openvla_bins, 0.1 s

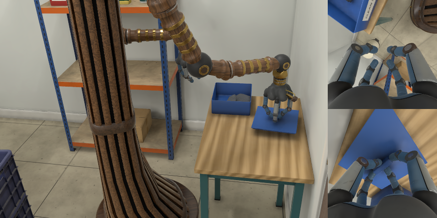R 558 31 1849, 7 86 50, -93 -12 34, 14, tips 0 -15 178, 40 0 178, 0 19 178, -44 0 179. L 170 -188 2148, 31 76 57, -37 65 -66, 45, tips 0 32 179, 32 0 179, 0 -32 179, -32 0 179. Base. Camera 1054, -7 -86 -50

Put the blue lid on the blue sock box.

125 113 120 128 128 128 0 128 128 128 128 128 128 128 128 128 128 128 128 128 128 128 128 128 128 59 128 128 128 128 128 128 128 128 128 128 128 128 128 128 128
